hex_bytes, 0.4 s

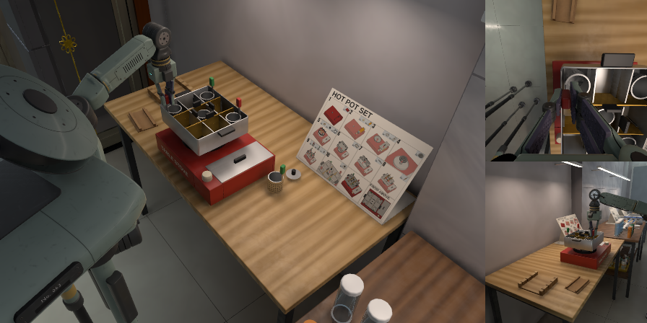R -272 832 1214, 0 100 0, 79 0 61, 13. Base. Camera 1080, 0 68 73, 100 0 0

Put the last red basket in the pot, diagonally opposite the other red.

8047FC803800800800CC1800800800
